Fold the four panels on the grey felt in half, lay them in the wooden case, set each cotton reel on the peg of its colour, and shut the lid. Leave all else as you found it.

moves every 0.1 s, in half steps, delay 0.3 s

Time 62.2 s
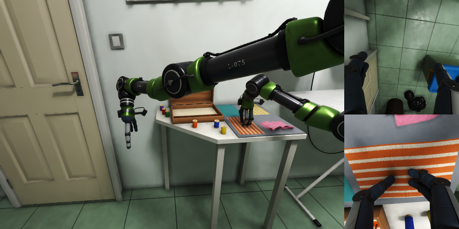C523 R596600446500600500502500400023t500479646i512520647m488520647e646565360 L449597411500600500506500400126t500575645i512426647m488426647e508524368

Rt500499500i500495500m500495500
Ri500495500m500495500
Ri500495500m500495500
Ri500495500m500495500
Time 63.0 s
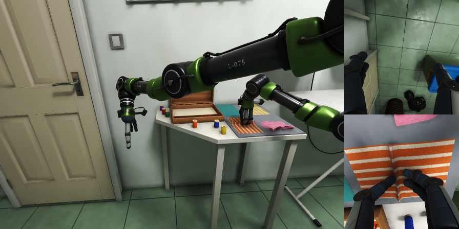C523 R596600445500600500502500400013t500480645i512510647m488510647e646565360 L449597411500600500506500400126t500575645i512426647m488426647e508524368

Ri500495500m500495500
R502504498i500494500m500494500
Rt500506498i500496498m500496498
Rt500518493i500488494m500488494
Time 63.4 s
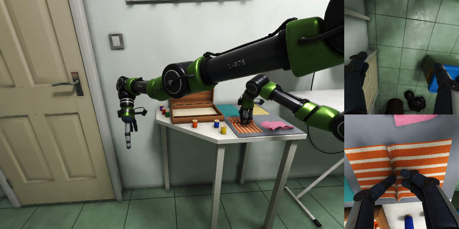C523 R596600445500600500502500400008t500480646i512505647m488505647e646565360 L449597411500600500506500400126t500575645i512426647m488426647e508524368

Rt500528486i500481488m500481488
R503502496t500525486i500482489m500481489
R503502496
R503504496
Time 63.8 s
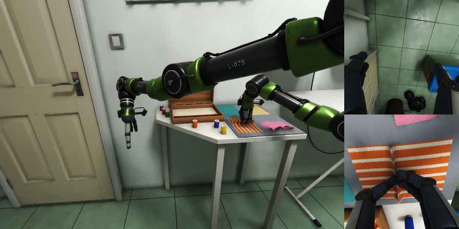C523 R596601445500600500502500400000t500486644i512499645m488499645e646565360 L449597411500600500506500400126t500575645i512426647m488426647e508524368

hold
hold
R502506498
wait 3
R502504498
hold
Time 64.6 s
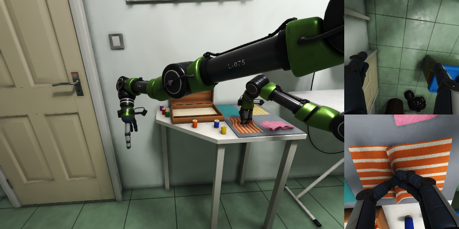C523 R596601445500600500502500400000t500488642i512498644m488498644e646566360 L449597411500600500506500400126t500575645i512426647m488426647e508524368

hold
hold
R502506498
hold
hold
R502504498
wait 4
R502494498
R503488496
R503474496
R503458496t500522488
R502448498
R502444498
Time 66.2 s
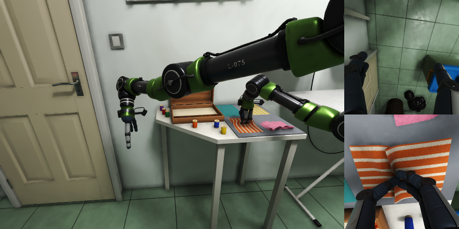C523 R596601445500600500502500400000t500488642i512498644m488498644e646565360 L449597411500600500506500400126t500575645i512426647m488426647e508524368

R502444500
R502444502
R501444506
R501444508
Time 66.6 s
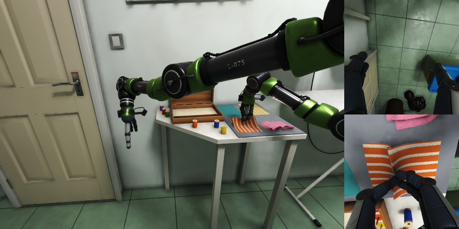C523 R596594445500600500502500400000t500488642i512498644m488498644e645564361 L449597411500600500506500400126t500575645i512426647m488426647e508524368

R501446508
R501448508
R501456508
R501466506
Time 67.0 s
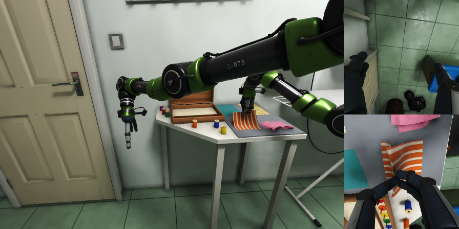C523 R596585446500600500502500400000t500488642i512498644m488498644e644562363 L449597411500600500506500400126t500575645i512426647m488426647e508524368

R501478504500498500500
hold
hold
hold
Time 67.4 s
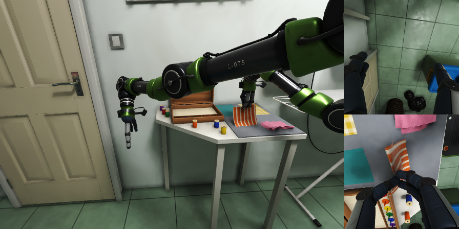C523 R596578448500600500502500400000t500488642i512498644m488498644e642558366 L449597411500600500506500400126t500575645i512426647m488426647e508524368

hold
hold
hold
hold
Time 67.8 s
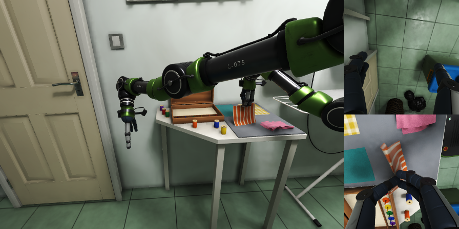C523 R596576448500600500503500400000t500488642i512498644m488498644e642558367 L449597411500600500506500400126t500575645i512426647m488426647e508524368

hold
hold
hold
hold
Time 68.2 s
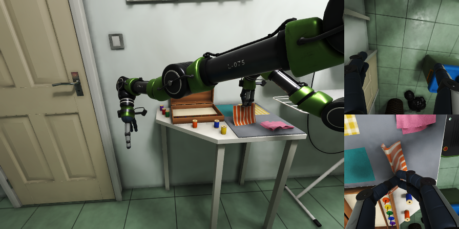C523 R596576448500600500503500400000t500488642i512498644m488498644e642558367 L449597411500600500506500400126t500575645i512426647m488426647e508524368

R502492502
R503484509
R502476512
R502472514
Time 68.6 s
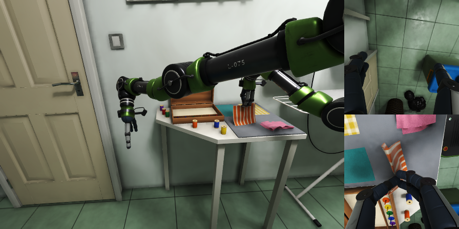C523 R596576448500600500503500400000t500488642i512498644m488498644e642558367 L449597411500600500506500400126t500575645i512426647m488426647e508524368

R502472514
R502474512
R501482508
R501490504
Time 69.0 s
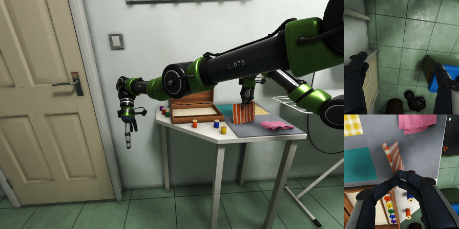C523 R596574450500600500503500400000t500488642i512498644m488498644e641556369 L449597411500600500506500400126t500575645i512426647m488426647e508524368

hold
hold
hold
hold
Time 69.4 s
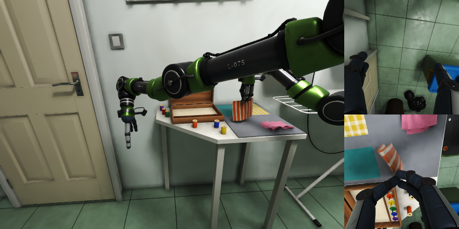C523 R595571452500600500503500400000t500488642i512498644m488498644e640554371 L449597411500600500506500400126t500575645i512426647m488426647e508524368

hold
R503502496502500500500
R503508494504500501500
R503516492506500501500
R502524488508500501500
R502530484512500502500
